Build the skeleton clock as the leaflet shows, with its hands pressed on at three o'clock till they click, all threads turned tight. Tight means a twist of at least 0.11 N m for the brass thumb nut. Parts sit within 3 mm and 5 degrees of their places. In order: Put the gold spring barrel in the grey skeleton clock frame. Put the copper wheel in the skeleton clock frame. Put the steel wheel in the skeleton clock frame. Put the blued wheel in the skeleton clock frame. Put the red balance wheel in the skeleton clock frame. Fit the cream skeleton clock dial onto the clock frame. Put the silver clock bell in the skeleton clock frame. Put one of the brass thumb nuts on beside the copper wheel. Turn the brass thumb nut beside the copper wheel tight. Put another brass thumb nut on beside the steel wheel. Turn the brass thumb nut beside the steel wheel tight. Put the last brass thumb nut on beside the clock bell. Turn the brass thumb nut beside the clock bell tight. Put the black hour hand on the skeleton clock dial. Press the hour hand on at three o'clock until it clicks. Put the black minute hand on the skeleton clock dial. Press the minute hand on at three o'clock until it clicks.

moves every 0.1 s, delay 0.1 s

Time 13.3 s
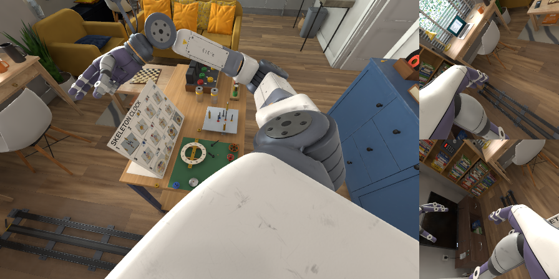C555 R429560323461517409418538542096t515488623i523606624m506606625r490540567l478539559e544579357 L381563276500600500578500438096t515512623i521394624m504394625r487393622l472396602e376544186 E448555

R498466532438513505500e514522488
R501473548435514504500e515521487
R504486563433515502500e516521486
R508502576431516501500e517521484
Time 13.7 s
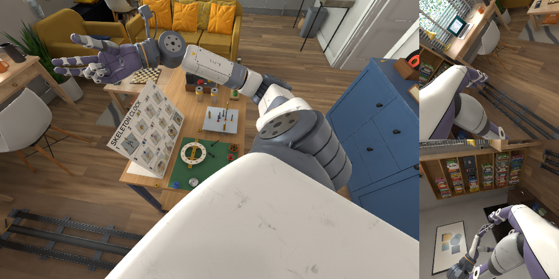C555 R428543335448443437420558514096t515488623i523606624m506606625r490540567l478539559e549587352 L381563276500600500578500438096t515512623i521394624m504394625r487393622l472396602e376544186 E448555

R514521585429517501500e519521482
R520542587429518500500
R527563585428519499500
R535581576428521499500
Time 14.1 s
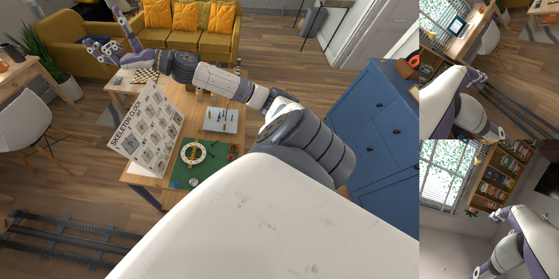C555 R433549371443421524418552476096t515488623i523606624m506606625r490540567l478539559e557595345 L381563276500600500578500438096t515512623i521394624m504394625r487393622l472396602e376544186 E448555

R544597562428523498500e523513479
R552610544429525497500e524512478
R558614524432526496500e524509479
R564606510438527494500e523505481
